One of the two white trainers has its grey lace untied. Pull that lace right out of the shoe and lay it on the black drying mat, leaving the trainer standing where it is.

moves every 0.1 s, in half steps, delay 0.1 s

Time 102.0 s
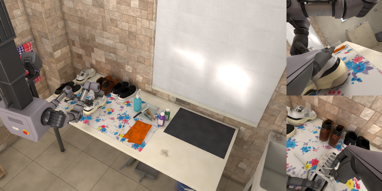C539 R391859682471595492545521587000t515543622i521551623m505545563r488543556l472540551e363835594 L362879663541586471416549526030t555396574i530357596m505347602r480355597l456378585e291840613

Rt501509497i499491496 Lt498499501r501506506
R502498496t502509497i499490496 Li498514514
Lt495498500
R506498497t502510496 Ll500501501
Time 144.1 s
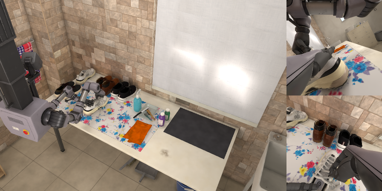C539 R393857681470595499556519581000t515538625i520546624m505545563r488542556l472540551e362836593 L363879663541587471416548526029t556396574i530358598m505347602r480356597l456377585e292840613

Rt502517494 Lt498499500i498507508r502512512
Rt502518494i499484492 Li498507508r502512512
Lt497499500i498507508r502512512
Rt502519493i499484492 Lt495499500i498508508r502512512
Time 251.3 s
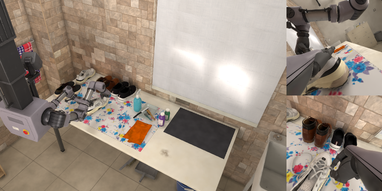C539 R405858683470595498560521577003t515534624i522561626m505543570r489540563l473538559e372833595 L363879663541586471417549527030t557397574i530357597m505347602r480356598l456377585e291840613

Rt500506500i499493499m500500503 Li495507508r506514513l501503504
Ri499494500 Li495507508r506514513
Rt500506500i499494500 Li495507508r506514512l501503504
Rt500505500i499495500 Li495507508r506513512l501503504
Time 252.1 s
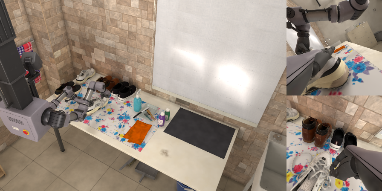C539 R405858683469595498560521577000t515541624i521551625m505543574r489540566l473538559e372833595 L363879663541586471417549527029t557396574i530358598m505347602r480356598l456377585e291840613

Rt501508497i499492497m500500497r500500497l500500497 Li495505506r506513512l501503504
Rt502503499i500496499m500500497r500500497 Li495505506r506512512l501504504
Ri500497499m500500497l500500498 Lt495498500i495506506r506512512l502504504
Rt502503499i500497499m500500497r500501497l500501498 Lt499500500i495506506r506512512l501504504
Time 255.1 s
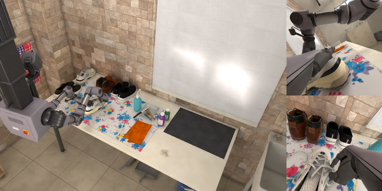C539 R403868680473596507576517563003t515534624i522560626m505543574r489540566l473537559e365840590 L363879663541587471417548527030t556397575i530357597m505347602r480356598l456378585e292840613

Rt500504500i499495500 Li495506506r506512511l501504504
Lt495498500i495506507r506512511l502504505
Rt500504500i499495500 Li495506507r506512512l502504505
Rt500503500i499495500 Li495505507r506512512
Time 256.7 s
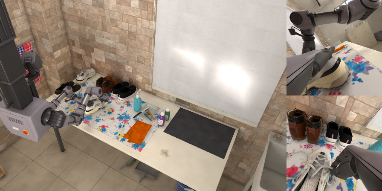C539 R403867680473596505574518565000t512545624i521549625m505543572r489540563l473537557e366838591 L363879663541587471417548527029t556396574i530358598m505347602r480355597l456378585e292840613

R500466502500482500500m500500497l500500498 Lt498499500i494507507r506511511
R498476502500488500500m500500497r500500497l500500498 Li495506506r506510511l501503504
Rm500500497r500501497l500501498 Li495506506r506510510l501503504
Rm500500497l500501498 Lt495499501i495505506r506511510l501503504
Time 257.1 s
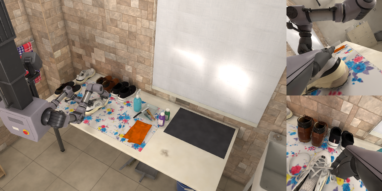C539 R404860681473596503567517572000t512545624i521549625m505544568r489540560l473537555e367836592 L363879663541587472417548527028t557396574i530360599m505347602r480355597l455377584e291840613

Rm500500497r500501497l500501498 Li495504505r506511510l502504505
Rm500500497r500501498l500501498 Lt495499501i495504505r506510510l502505506
R498502496m500501498 Li495504505r506510511l502506506
Rr500501499l500501499 Lt497499500i495504505r506510510l502506506
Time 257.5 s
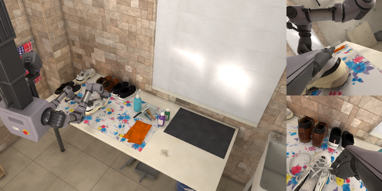C539 R404860681472596503567517572000t512545624i521549625m505544564r488542557l473539552e367836592 L363879663541587472417548527029t557397575i530359599m505347602r480356598l455376583e292840613

Rm500501499r500501499l500501499 Li495503504r506509509l502506506
Li495502503r506509509l502505505
Li495502503r506508508l502506505
Li495502503r506508508l502505504
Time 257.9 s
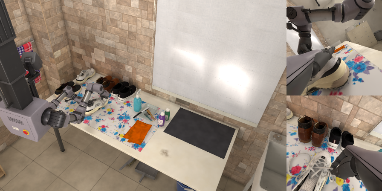C539 R404860681472596503567517572000t512545624i521549625m505545563r488543556l472540551e367836592 L363879663541587473417548528030t557397575i530357597m505347602r480357599l456377585e292840613

Li495503504r506508508l502505504
Lt497499499i495503504r506507508l501503502
Li495503503r506507507l501503503
R505484492500496500500 Lt494498500i495503503r506507507l501502501
R517458488500490498500 Lt500499500i495503504r506507507l501502501
R528438487502486498500 Li495503504r506507507l501501500
R530432485502486498500 Lt497499500i495503504r506507508l501502501
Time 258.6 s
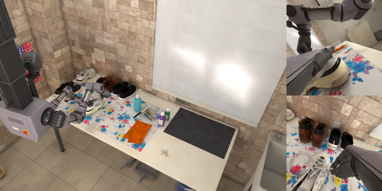C539 R406856680473596502565517574000t512545624i521549625m505545563r488543556l472540551e369836593 L363879663541587473417548527030t557397574i530357597m505347602r480356598l455376583e292840613

R530432483500486498500 Lt493498500i495504505r506507508l501501500
R532432481500488498500 Li495504505r506508508l501501500
R537434478502490496500 Li495504505r506508508l501501500
R539436474505492492500 Li495504505r506508508l501501499
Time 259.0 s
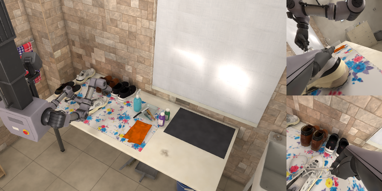C539 R414840677475597501557514581000t512545624i521549625m505545563r488543556l472540551e379830595 L363879663541587472417548527030t556396574i530356596m505347602r480355597l455375582e292840613

R543434473507492491500 Lt497499501i495505506r506508508l501501499
R545434471507494491500 Li494505506r506508509l501500499
R548432469507494491500 Lt495499501i494505506r506508509l501500498
R548434467507494491500 Li494505506r506508509l500500498
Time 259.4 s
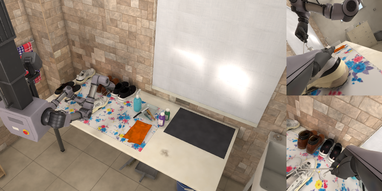C539 R422828673481598504554507584000t512545624i521549625m505545563r488543556l472540551e385828595 L363879663541587472416548527030t557397574i530356596m505347602r480355597l455374581e292840613

R546464469505494492500 Lt494498500i494505506r506509509l500500497
R535510472502496496500 Li494505507r506509510
R527556473500496498500 Li494506507r506510510l501500500
R523586472 Li494507508r506510511l501503506
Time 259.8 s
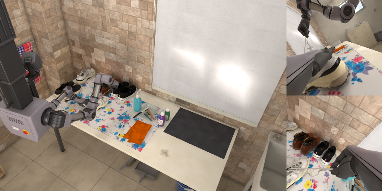C539 R432820667486599507551501586000t511546624i520548625m505545563r488543556l472540551e394827591 L363880662540587471416548526031t557397575i531355595m505347602r480354596l455375579e291840613

R521600474500498498500i499484492 Li494509510r506510511
R521600476500498498500 Li494507508r506511511l501504506
R521602474 Li494507508r506511512
R521602474500498500500 Li494507508r506511512l501503504
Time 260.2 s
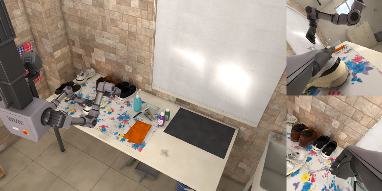C539 R437842661487599507549500587000t511546623i520547624m505545563r488543556l472540551e397839577 L363880662540587471416548526030t557397574i530356596m505347602r480354596l455376582e292840613

R514572481 Li494507508r506511512l501503504
R505536489500498500500 Li494507508r506511511l500502503
Li494507508r506510510
Lt495498499i494507508r506510510l501503504
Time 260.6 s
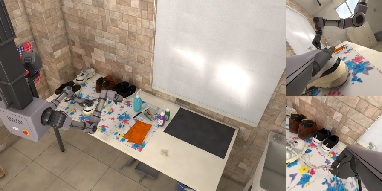C539 R440854658487599507548500588000t511546623i520547624m505545563r488543556l472540551e398843571 L363880663541587471416548526030t557397574i530357597m505347602r480355597l455376583e291840613

Li494507508r506511511l501504505
Li494507508r506512512
R507496495 Li494507508r506512512l501504506
R519486492500498498500 Lt495499501i494507508r506512512l501505506
R529480489 Li494507508r506512512
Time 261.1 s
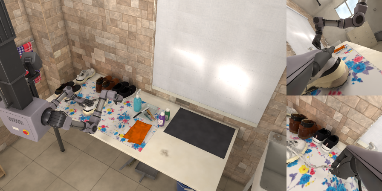C539 R441853658487599507548500588000t511546623i520547624m505545563r488543556l472540551e398843571 L363879663541587471417548527030t557396573i530357597m505347602r480355597l455376583e292840613

R532478487498498498500 Li494507508r506512512l501504505
R530480487 Li494506508r506512511l501504505
R528480487498498500500 Li494506507r506511511
R530480487500498500500 Li494507508r506511511l501505506
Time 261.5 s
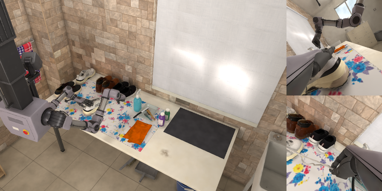C539 R448848656489599506546500589000t511546623i520547624m505545563r488543556l472540551e405838571 L363879663541587472417548527031t557397574i530355596m505347602r480356598l455377584e291840613

R530480487500498498500 Lt492497500i494510511r506510510l501505505
R519486490 Li494511512r506510509l501505505
R507494493 Lt495498500i494512512r506509509
Li494512512r506508508l501503502
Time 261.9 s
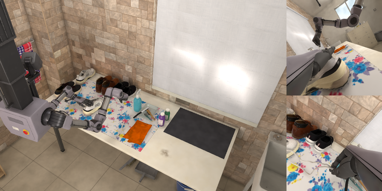C539 R453844654489599506545500589000t511546623i520547624m505545563r488543556l472540551e409836570 L363879663542586471417549527031t557397575i530355595m505347602r480357599l456380587e291840613

Li494509509r506508508l500502502
Li494512512r506508508
Li494509509r506507507l500500501
Lt495498499i494512512r506507507l500502502
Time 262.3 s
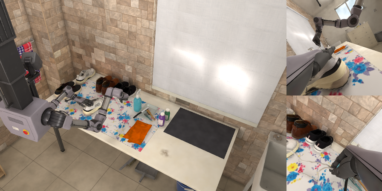C539 R454844654490599506545500589000t511546623i520547624m505545563r488543556l472540551e409836570 L363879663542586471417549526031t557397575i530355596m505347602r480357599l456380587e291840613

Li494509509r506506507l500501501
Li494513512r506506507
Li494510509r506506506
Li494513511r506506506
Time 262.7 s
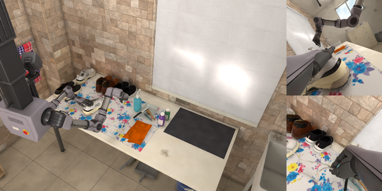C539 R453844654490599506545500589000t511546623i520547624m505545563r488543556l472540551e409836570 L363879663541586471417549526031t557397574i530355596m505347602r480357599l456379586e291840613

Li494510508r506506506l500501501
Lt495499501i494512510r506505506
Li494508507r506505505
R492518503 Li494511509r506505505l500501501
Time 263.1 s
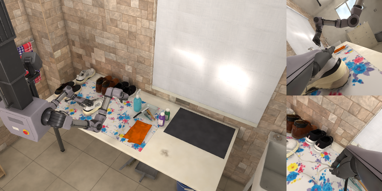C539 R453844654490599506545500589000t511546623i520547624m505545563r488543556l472540551e409836570 L363879662541586471417549526031t557397574i530355596m505347602r480356599l456379586e291840613

R481542512502498500500 Lt495498500i494507505r506505505
R472562519504498500500 Li494509508r506505505
R468568521506500501500 Li494506504r506505505
R472560517506500501500t505512495i499488494m500500501r500500501l500500501 Li494508506r506505506
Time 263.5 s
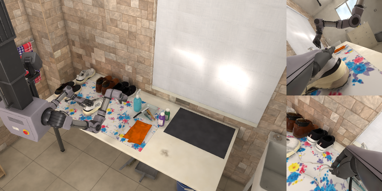C539 R450853657489599507545498590000t511546623i520547624m505545563r488543556l472540551e404840570 L363879662541586471416548526031t557397574i531355595m505347602r480356598l456378585e292840613

R479552512t504498499i500502499m500499505r500498504l500499504 Li494507506r506506506
R487540507504500498500t503483501i502517502m500499509r500499505 Li494506505r506506507
R490532503506500497500t503480501i502519501m500501508r500497507l501497506 Li494506505r506505506
R490524499t503481501i502518501m500500506r500498507l500498506 Li494506504r506505506l500501502
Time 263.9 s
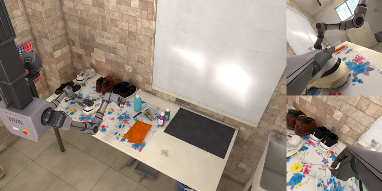C539 R446862660490599511544495589000t513538624i521556625m505544569r488541560l473539554e399844568 L363879662541587471416548526031t557397574i531354594m505347602r480356598l456378585e292840613

Ri501510500m500500504r500499505 Li494505504r506505506
R499496506506500499500 Li494505503r506505506
R504482521518500498500 Li494504503r506505506l500502502
R495464530518502500500 Li495504502r506505506
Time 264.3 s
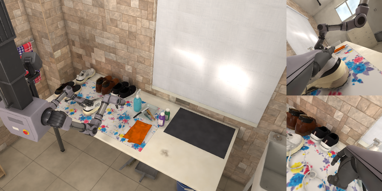C539 R446864661491599514544492589018t515524624i522569626m505544574r489540566l473537560e399845567 L363879663541587471416548526032t557397574i531354593m505347602r480355598l455376584e292840613

R477446530507504507500 Li495504502r506505506
R454442533495506511500t500504500i500497500 Li495503502r506506506l501503504
R436456535491512513500t500508500i499493500 Li495503501r506506506l501504505
R419478539489516513500t500510500i499490500 Li495503501r506506507
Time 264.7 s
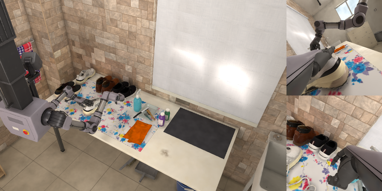C539 R442854668488597520547488587018t515524624i522569626m505544575r489540566l473537560e397842573 L363879662540587471416548526032t557397574i531353592m505347602r480355597l455377584e292840613

R409496542489518511500t500502500i500497499 Li495502500r506506507
R400504547489520511500t501507498i500492497m500500498r500500499l500501498 Li495502500r506506507l501504505
R398506547487520511500t500499500i500498500m500499500r500500501l500501500 Li495502500r506506507
R399506545487520511500t500502501i500499501 Li495502500r506506507
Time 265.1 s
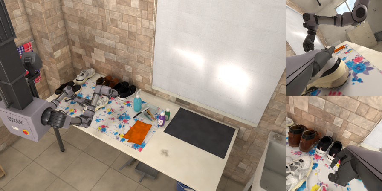C539 R424851677482597515559499581006t515531624i522561624m505544574r489540566l473537559e382839586 L363879663540587471416548526032t557397574i531352591m505347602r480355597l455377584e292840613

R400506545489520511500i500500501m500500501r500500501l500500501 Li495502499r506506507l501504505
R422506536491516509500t500502500i500498500 Li495501499r506507507
R458504518t501510497i499490497m500500498r500500497l500500498 Li495501499r506507507
Rt500502499i500501500m500500499r500500499l500499500 Li495501499r506507508
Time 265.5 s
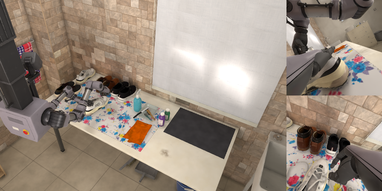C539 R404852687476597510569510572003t515533625i521559625m505543574r489540566l473538560e367833595 L363879663540587471416548527032t557397574i531352591m505347602r480355597l455376583e292840613

Rt500499501i500502501m500500501 Li495501499r506507508
Rm500500501r500500501l500500501 Lt495499501i495501499r506507508
R486516498497504506500r500500501 Li495501499r506507508l501505506
R466542502493512513500 Li495501499r506507508
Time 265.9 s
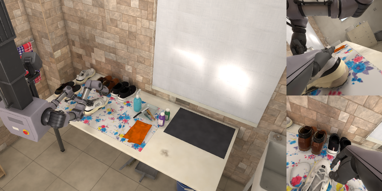C539 R403852687476597510569510571001t515535624i521558626m505543574r489540565l473537559e366833596 L363879663541587472416548527033t557397574i531352590m505347602r480355597l455376583e292840613

R457558503490514515500 Li495501499r506507508
R466556502493510511500 Li495501499r506508508l501506506
R482548500495506506500 Li495501499r506508509
R490542499 Lt495498499i495501498r506508509l502506506
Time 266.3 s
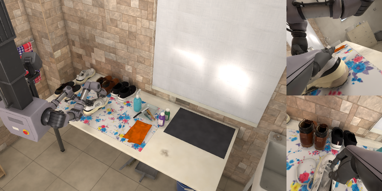C539 R396862688468594507574521565002t515534625i521558626m505543574r489540566l473538559e363833596 L363879663541587472416548527033t557397575i531352590m505347602r480355597l456377585e292840613

R494534499 Li495501498r506508509l502506506
R496524498 Li495501498r506508509l502507507
R498516498 Li495501499r506508509l502507507
R496512496 Lt493498500i495501499r506508509l502507507
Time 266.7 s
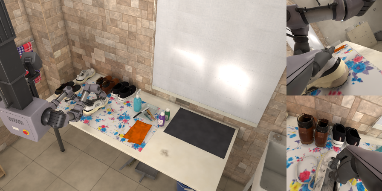C539 R396868689468594507574521564001t515534625i521557625m505543574r489540566l473538559e363834595 L363879663541587472416548527033t557397574i531351590m505347602r480355597l456379586e292840613

Ri500503501 Li495501498r506508508
Rt500503500i500501501 Li495501498r506507508
Rt500507500i500497501 Lt494498501i495501498r506508508
Li495501498r506508509
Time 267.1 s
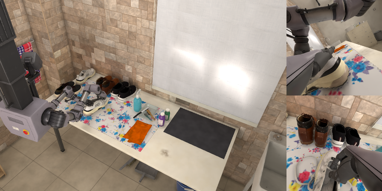C539 R396868689468594507574521564000t515537625i521555625m505543574r489540566l473538559e363834595 L363879663541587472417548527033t556397574i531351590m505347602r480355597l456380586e292840613

Rt500506499i500495500 Li495501498r506509509
Rt500507499i500495499 Lt495498500i495501498r506508509l501506506
Ri500495499 Li495501498r506509509
Ri500495499 Li495501498r506509509l501505506
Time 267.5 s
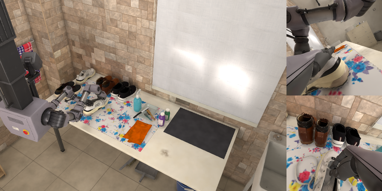C539 R396868689468594507574521564000t515540625i521552626m505543574r489540566l473538559e363834595 L363879663541587472417548527033t557397574i531351590m505347602r480355597l456380586e292840613

Ri500496499 Li495501498r506509509
Rt501513496i499489496m500500498r500500498l500500498 Li495501498r506509509
Rt502519493i499483493m500500497r500500497 Li495501498r506509509l501504506
Rt502521492i498481491m500500497l500500497 Li495501498r506509509
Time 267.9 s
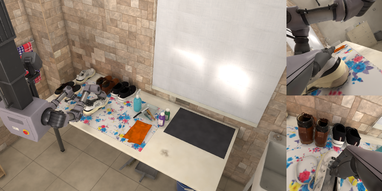C539 R396868689468594507574521564000t514542625i521550626m505543573r489540565l473538558e363834595 L363879663541587472417548527033t557397574i531351590m505347602r480355597l456378586e292840613

Rm500500497r500500497 Li495501498r506509509
Rm500500497r500500497l500500498 Li495501498r506509509
Rm500500497l500500498 Li495501498r506509510
Rm500500497r500500497l500500498 Li495501498r506509510l502507508
R496502498500498500500m500500497l500500498 Li495501498r506509510
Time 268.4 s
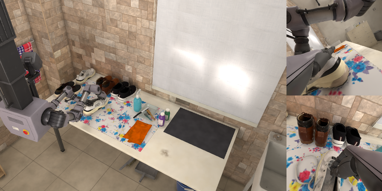C539 R396869688467594507574521564000t513542625i521549625m505543569r489540561l473538555e363834595 L363879663541587472417548527033t557397574i531351590m505347602r480355597l455377584e292840613

R494492503502496502500m500500497r500501497l500501498 Li495501498r506509510
R491480509504494504500m500500497l500501498 Li495501498r506509509
R491470513504492504500m500500497r500501498l500501498 Li495501498r506509509
R491470513504490504500t504515495i499487495m500501498r500501498l500501498 Li495501498r506509509l502507507
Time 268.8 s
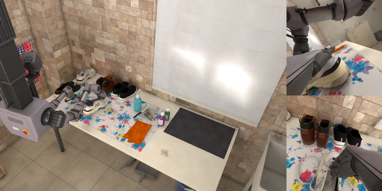C539 R394866690466594507571521567000t512543625i521549625m505544565r488541557l473539553e363832596 L363879663541587472417548527033t557397574i531351590m505347602r480355597l456377584e292840613

R493482507504494502500t503511497i499491497r500501499 Li495501498r506509509
R496494502r500501499l500501499 Li495501498r506509509
Rt504513496i499489496r500501500 Li495501498r506509510
Rt503512496i499490496 Li495501498r506509510
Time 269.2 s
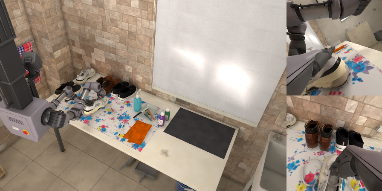C539 R394863692464593507569521569000t512542625i521549625m505544563r488542556l472540551e364831597 L363879663541587472417548527033t557397574i531351590m505347602r480355597l456379586e292840613

R496500500t504513496i499489496 Li495501498r506509510
R487502511502496500500t504514496i499487495 Li495501498r506509510
R480506522506492501500t504516495i499486494 Li495501498r506509509
R477514528508492499500t504518494i499484493 Li495501498r506509509
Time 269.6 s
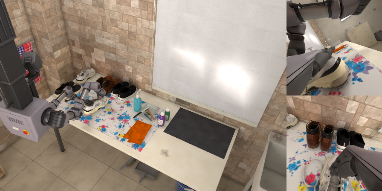C539 R392863694464593508567520572000t512543625i521550625m505544563r488543556l472540551e363830598 L363879663541587472417548527033t557397574i531351589m505347602r480355597l456379586e292840613

R479520526508492499500t504519493i498482492 Li495501498r506510510
R484516516506494499500t505521492i499480491 Li495501498r506510510
R491506507504498500500 Li495501498r506510510
Li495501498r506510510
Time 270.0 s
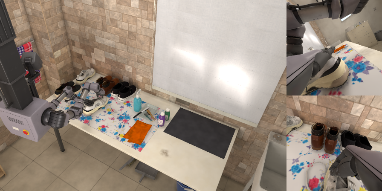C539 R390866698465593510564516575000t512543625i521548625m505544563r488543556l472540551e363829599 L363879663541587472416548527033t557397574i531351589m505347602r480355597l456379586e291840613

Rt505522492 Li495501498r506510510
Li495501498r506510510l501505505
Li495501498r506510510
Rt505518494i499485493l500500501 Li495501498r506510510
Rt504504498i500499499m500501503r500499504l500499504 Li495501498r506510510l501505506
Rt504489500i501513501m500499505r500499505l501497506 Lt494498500i495501498r506510510
Rt504486499i502521502m500499509r500497507l500499505 Li495501498r506510510
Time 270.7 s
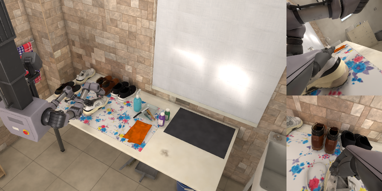C539 R390866698465593511564516575000t511543625i520548625m505545565r488542558l472539553e363829599 L363879663541587472416548526033t557397574i531351589m505347602r480355597l456378585e291840613

Rt504481499i502520500m500499508r500498507l500499505 Li495501498r506510510l501505505
Rt501488499i501510499 Li495501498r506510510
Rt500495500i500501499m500500503 Li495501498r506510510
Rm500500501 Li495501499r506510511l501504505
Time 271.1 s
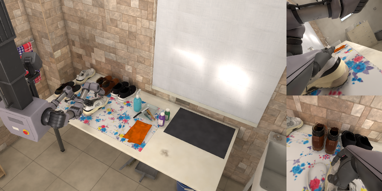C539 R389865699464593511564516575016t515525624i522568625m505544573r489540566l473538559e362829599 L363879663541587472416548527033t557397574i531351589m505347602r480355597l456379586e292840613

R500500498507500495500 Li495501499r506510511l501505506
R504494504516500486500 Li495501499r506510511l501505506
R506484505518502482500 Li495501499r506511511l501505506
R508468503516504486500 Li495501499r506510510
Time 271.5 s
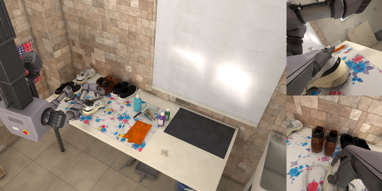C539 R391864700472594519565504575015t515526624i522567625m505544574r489540566l473538559e360832597 L363879663541587472416548527033t557396574i531351589m505347602r480355597l456377585e292840613

R515460492505506492500t500503500i500498500 Li495501499r506510510
R525458473492508499500t500505500i500496500 Li495501499r506510511
R539460454484510502500 Li495501499r506510511
R549470439479510504500t500504500i500496500 Li495501499r506511511
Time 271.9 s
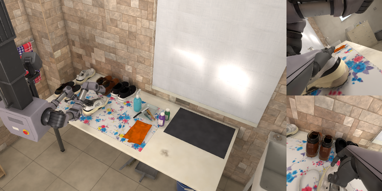C539 R395856697476595520569503572010t515529624i522564625m505544574r489540566l473538559e360832596 L363879663541587472416548527033t557397574i531351589m505347602r480355597l456377584e292840612

R544480444481508504500t500504500i500496500 Li495501499r507511511
R521492470t500504500i500496500 Li495501499r507511511
Rt500502499 Li495501498r506510510
R496502496t500508498i499493498m500500498r500501498l500500499 Li495501498r506510510
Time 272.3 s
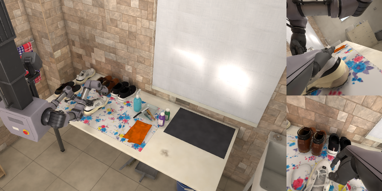C539 R402852688474596512572511569003t515534624i522560625m505544574r489540566l473538559e365833596 L363879663541587473417548527033t557397574i531351590m505347602r480355598l456377585e291840612

Rt499500500i500499500m500500501r500501500l500500501 Li495501498r506510510
Rt500505499i499495498m500500499r500500499l500500499 Li495501498r506510510
R488518497496504504500t500496501i500503501m500500501r500499501l500500501 Li495501498r506510510
R472544495489510509500i500503501 Li495501498r506510510
